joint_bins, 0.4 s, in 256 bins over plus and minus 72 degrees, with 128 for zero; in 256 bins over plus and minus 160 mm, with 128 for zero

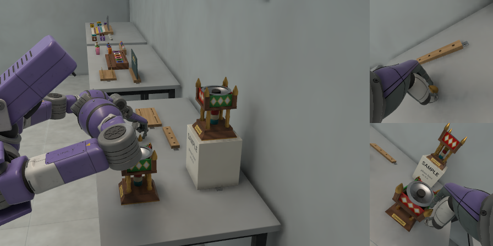R joints 138 17 -87 119 69 -99 102, 456 38 197, 3 -1 -100, 100 -5 3, 17, tips 15 24 124, 15 69 125, 7 43 73, -10 40 65. L joints 111 54 -86 45 86 -44 6, 668 506 18, 0 0 -100, -98 -22 0, 13, tips 15 -27 124, 15 -67 125, 7 -44 74, -10 -40 66. Torso joints 336. Base. Camera 159 -1123 833, 38 83 -40, 91 -41 2

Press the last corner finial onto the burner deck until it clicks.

134 143 137 136 138 124 120 46 128 128 128 128 128 128 127 128 128 128 128 128 128 128 128 128 128 128 128 16 128 126 128 128 131 128 128 128 128 128 128 128 128 128 128 128
